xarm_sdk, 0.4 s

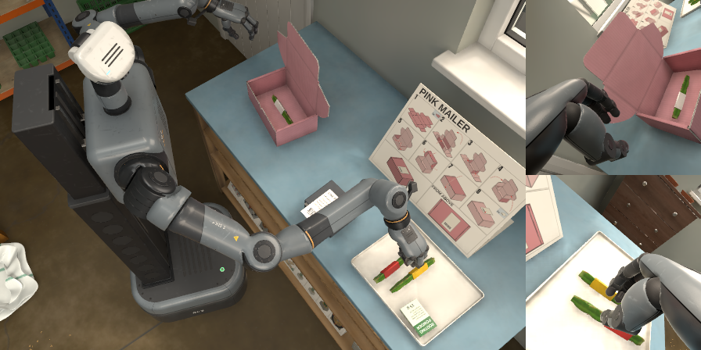R 695 -412 63, -1 1 -100, 37 -93 -1, 22, tips 16 28 124, 25 66 124, 6 66 125, -13 41 66. L 422 384 223, 25 0 -97, -88 42 -22, 38, tips 17 -20 123, 26 -74 125, 6 -74 124, -13 -40 67. Base. Camera 279 -788 1288, 6 51 -86, 97 -24 -7
right.set_servo_cartesian([695.0, -412.5, 63.3, -179.5, 0.1, 21.4])
right.set_gripper_position(194)
right.move_thumb(16.3, 27.5, 123.8)
right.move_index(25.2, 65.7, 124.4)
right.move_middle(5.6, 66.1, 124.6)
right.move_ring(-13.2, 40.7, 66.3)
left.set_servo_cartesian([422.5, 384.2, 222.7, -167.0, 6.2, -114.0])
left.set_gripper_position(333)
left.move_thumb(16.7, -19.7, 123.3)
left.move_index(26.0, -73.9, 124.8)
left.move_middle(5.6, -73.7, 124.2)
left.move_ring(-13.1, -40.3, 66.6)
base.move(0.0, 0.0, 0.0)

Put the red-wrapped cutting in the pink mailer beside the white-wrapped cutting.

right.set_servo_cartesian([695.0, -412.8, 26.5, -179.6, 0.0, 21.6])
right.set_gripper_position(212)
right.move_thumb(16.4, 26.4, 123.8)
right.move_index(25.1, 67.3, 124.4)
right.move_middle(5.6, 67.1, 124.6)
right.move_ring(-13.4, 40.8, 65.8)
left.set_servo_cartesian([422.8, 384.1, 222.7, -167.0, 6.2, -114.0])
left.set_gripper_position(336)
left.move_thumb(16.3, -19.8, 123.2)
left.move_index(26.0, -73.8, 125.3)
left.move_middle(5.6, -74.3, 124.4)
left.move_ring(-13.1, -40.3, 66.7)
